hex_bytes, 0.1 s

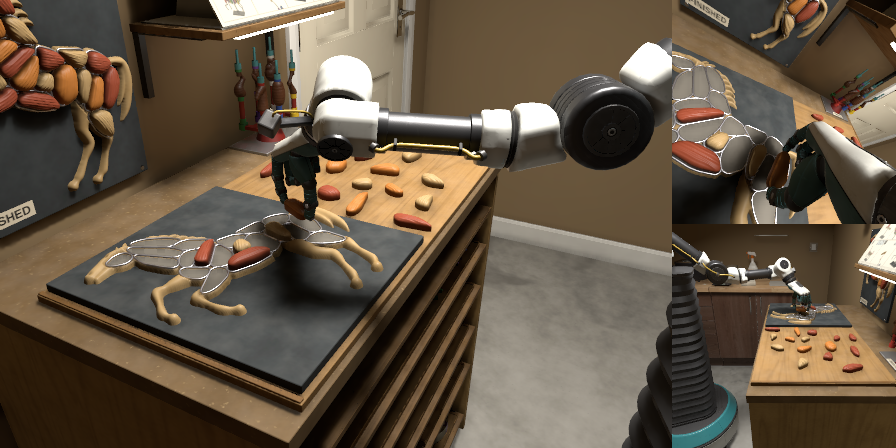R -68 388 788, 0 100 0, -60 0 80, 37, tips 14 11 124, 15 81 125, 7 45 64, -10 42 57, -22 41 52. Base. Camera 471, -1 47 88, 100 1 0

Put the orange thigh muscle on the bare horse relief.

8107FD8158028047F5C76800800800800800800800800800800800800800800800800800800
